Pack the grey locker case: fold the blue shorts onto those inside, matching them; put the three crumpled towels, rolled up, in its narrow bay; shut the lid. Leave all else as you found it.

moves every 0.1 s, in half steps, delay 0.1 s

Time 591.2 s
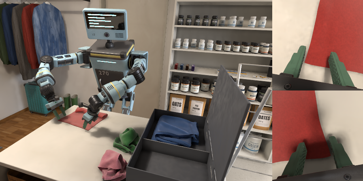C520 R373654529542590488457508410044e324572602 L422657508463589526544492590044e501572531

R500526500 L500504500
R501516502
hold
hold
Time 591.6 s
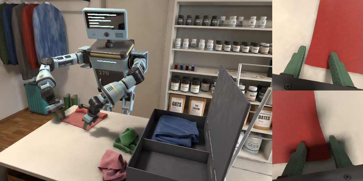C520 R373658529542590487457508410044e325575602 L422658508463590525544493590044e500573531

R500500500
hold
R502502499 L500502500
R502504499 L498504501
R502506499 L498504501
R502504499 L498504501
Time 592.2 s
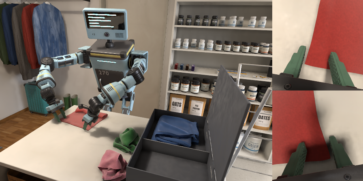C520 R374658529542590487457508410043e325575602 L421659508463590525544493590044e500573531

R502506499 L498504501
R502506499500500500494 L498504501500500500494
R503504501 L499504503
R504504505502500499493 L501502504500500500488
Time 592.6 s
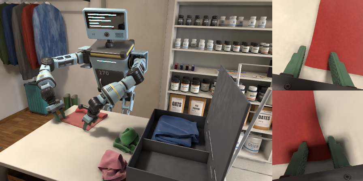C520 R374658529542590487456507410038e325575602 L421659509463590525544493590038e500574531

R504504507 L504500505
R504504507500500500494 L502500506500500500494
R504504507 L502502506
R504504505500500500494 L502504506502500499493
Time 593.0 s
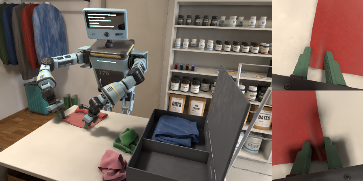C520 R374658530542590487456508410025e324575602 L421660510463590525544493590026e500574531

R504504507 L501504504
R504504505500500500493 L500504506500500500494
R502504508 L500506506
R502504506500500500496 L502506506499500498496
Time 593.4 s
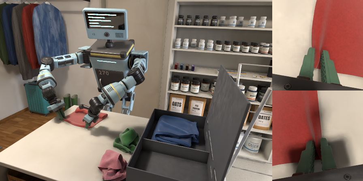C520 R375658531542590487456508410012e324574602 L422660511463589526544492590013e501574531

R502504506 L502504506
R502506506 L504504505500500500495
R502504508 L504504507
R502504508 L504506505
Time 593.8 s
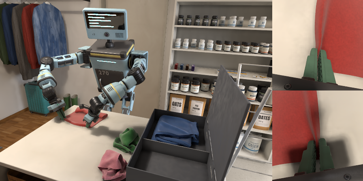C520 R375658532542590487456508410008e324574603 L422660512463589525544493590004e501573531

R502506506
L501504504
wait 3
R501502504 L503502503
R501498504502498499500 L504498505501500497500
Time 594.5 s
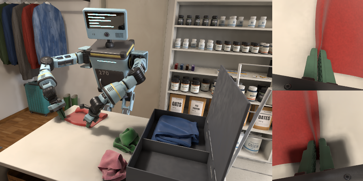C520 R375658533542590487456507410008e323574603 L422660512463589525543493590004e502573531

R504488505502498499495 L504486507
R505472509 L505472509500500500500
R508458512499500498500 L508458512
R509454514497498497500 L509454516501498502500
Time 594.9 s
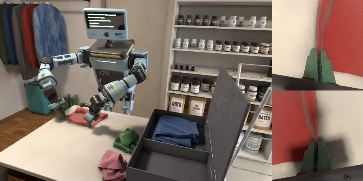C520 R376655534543590488457508410004e322572604 L423657514464590526543492590004e504570530

R510452518497498497500 L510452518501498504500
R513454521497498497500 L511454522
R514456525495500497500e485472524 L513456525499500504500e530458503
R516456529495500497500e485470526 L516458530497498505500e533454504
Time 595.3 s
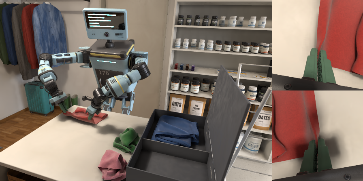C520 R378645538545588486458507410004e319567609 L425647518462589525543492590004e510563530

R518458534493498498500 L518458534497498505500e540458508
R521462539493498498500 L519462540496498506500
R523466545493498498500 L523466545496498506500
R524470547491498499500 L524472547496500506500
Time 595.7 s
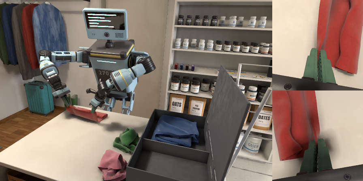C520 R382636545546587482458503409004e315561615 L429637525458588523542497591004e519553532

R524478547489498499500 L523482545491500505500
R524488547487498500500 L523490545489498506500
R524496547485498501500e490492528 L521498546488498508500
R523502543487498500500e490496527 L520502542490500508500
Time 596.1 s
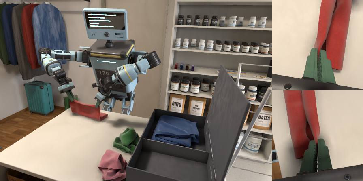C520 R387631555546585476460496409004e312559623 L434633535454587517541504591004e526545535

R513502527492498501500e495500516 L513502527495500504500e507484508
hold
L502502499500500500500
R499500498
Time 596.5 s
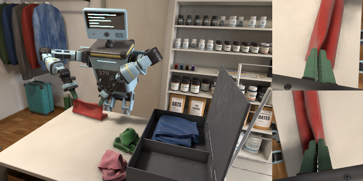C520 R390631562546584471461490409004e311559627 L437633542450586513540509591004e528541537

L500500500
hold
hold
hold
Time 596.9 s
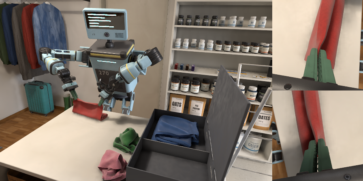C520 R390631562546584471461490409004e311558627 L437633542450586513540510591004e528541537

hold
hold
R501502502498500501500 L501502502498500501500
R507508515494500500500 L509508514493498504500e503496503
R514512529489500499500e490530522 L516514529490498508500e517504501
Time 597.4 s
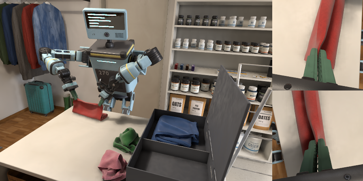C520 R390632562546584470460489409004e311559627 L437633542450586512540511591004e528541537

R517514532487498500500e488546529 L512516538492500509500e541548497
R513514525490498501500e490556528 L512518530494500506500e571604498
R510516518492500501500e494562527 L512518517495500504500e571616504
R509518516492500501500e497562528 L513518513495500504500e554598510
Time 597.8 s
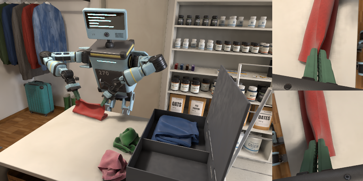C520 R394635568546581465461482409004e309567632 L440637549445583507539518590004e537551536

R506518519492500502500e499562530 L510518518493500504500e541588516
R507524523490500503500e503566535 L510526524491500505500e540596520
R510530524488500502500e506566538 L512534523491500505500e537598528
R512536523488498502500e508562537 L514540523489498506500e531592532
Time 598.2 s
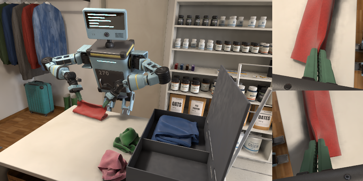C520 R396640573545579460462476411004e309581639 L443642553443582503538524589004e547572539

R509540522487498504500e510556537 L511540520487498506500e528580535
R508540516489500504500e510546530 L507540515487500506500e521566533
R506540511490500503500e510536524 L504540511489502506500e516556530
R501536504492500502500e509528516 L502536506e510544524
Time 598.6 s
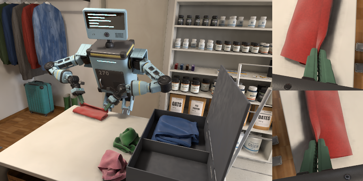C520 R398648577544577453463468413004e311593646 L445650557439579496537533587004e553590546

R501530502e508522512 L501530502e505530515
R500520500e504514507 L501520502
R500508500e503506503 L500510500
hold
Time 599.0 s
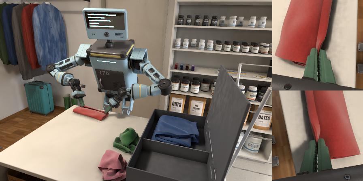C520 R398654577543576451463466414004e312598649 L445656557438578495537535586004e554597550

hold
R501500502500498500511 L501500502500498500511
R501498504502498499500 L501498504502498499500
R502498508504498499517e499504504 L503496510504500499521e504508505
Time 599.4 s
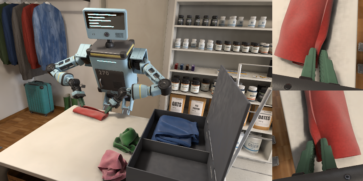C520 R398654577544576452464466413015e312598649 L445656558438579494536534587014e554597550

R504496513506498494500e499502511 L506494513508502499500e509506508
R505492515509498489505e496492514 L508492512515502501505e513500508
R497482511510498486500 L510484505516502503500e518492511
R490478509510498486500 L513478500516502503500e521488512
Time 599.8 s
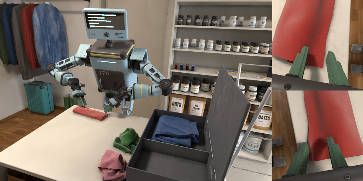C520 R399652580549576457463473411034e312598651 L446654560438579502537527589034e556598552

R484472509508498487500 L518470496516502503500e522478510
R477468507508498487500 L520466491516502503500
R472462503508498487500 L522462482514502504500
R464460499506498487500 L525458473512502504500
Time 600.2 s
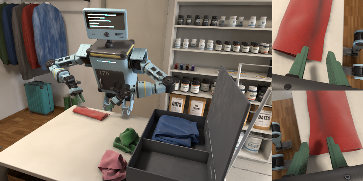C520 R394646582557573462462483409034e309589655 L451647558437576511538518591034e561593554

R456462493503498491500 L527460466510502505500
R454466488503500495500 L525462460508502504500
R455470485503500495500 L522468457506500504500
R461478485501498496500 L517476461504500505500
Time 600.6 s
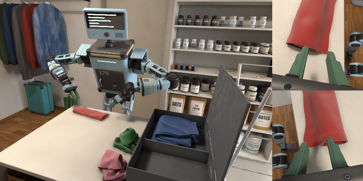C520 R385637580562570464462487409034e308581661 L456639550435574517538513592034e566586556

R478486490 L510488478
R493496498499500498500 L502496493
R498500501
L500500500
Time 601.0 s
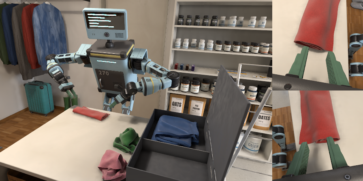C520 R381635578563569465462488408034e307578663 L458637546433572518538512592034e568584557

R501500497498500501500 L500500500498502501500
R503500489485496507500 L500498494487508504500
R503498478472490511500 L499496490473514509500
R506494473465486516500 L498494488465516509500
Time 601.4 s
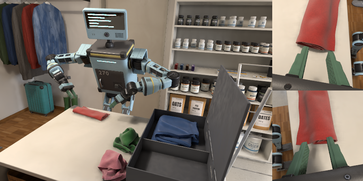C520 R381635577562568461465480409034e307578663 L458636545432572515541520589034e568584557

R507492470461486517500 L498492486461518511500
R508490472459486516500 L497492484461520511500
R510488472457484516500 L499492484461522511500
R512484471456484519500 L499490484459522509500e509490508
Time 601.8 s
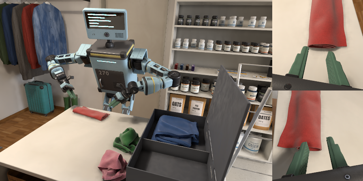C520 R382633570559562448479450416034e307580662 L457635542428569505550547572034e570584559

R513484470454482519500 L499488484454522509500
R513482470452482520500 L497488484452524507500
R514480472452482520500 L498490486452524507500
R518476473449480523500 L499486484450524508500
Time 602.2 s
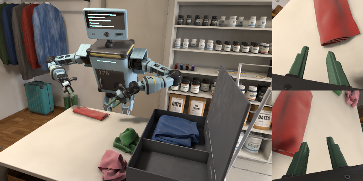C520 R385629564558550436499422438034e308583660 L457632538424564495557571542034e572582561

R521476474447478524500 L501484483446524507500
R524474477443476525500 L499482484441526505500
R527470479439474526500 L499482484438528504500
R532468481437474527500 L499482484435528502500
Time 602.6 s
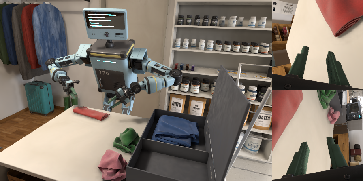C520 R390624558562532429523405477034e309587658 L457628535419556485557582497034e574582564

R533470485437474527500 L501480485435526500500
R535470491435472526500 L499478485433526501500
R538470494432470529500 L500476487429528500500
R544470498426468531500 L502476487422530498500
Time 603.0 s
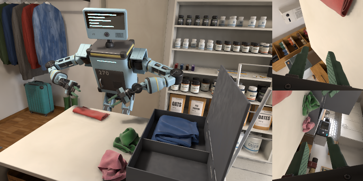C520 R398617556572511432542415531034e310592653 L456624532414544476550568446034e576581566

R546472504424466531500e508520461 L502474487419528497500
R545478510424464531500 L501472489418526495500
R545482515423464529500 L502472493418526495500
R544486517423464529500 L503472495417526496500
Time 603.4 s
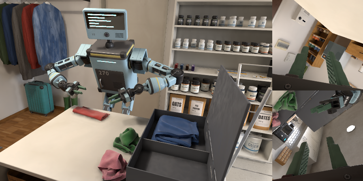C520 R408611557587495451543459581034e312596644 L457618530409530472534519408034e578581568

R542494520423462529508 L503472495417524496500
R539500523423460529500 L501472497414522495500
R536506526425458529512 L502474499415520496500
R534512527425458527500 L503474503417520496500
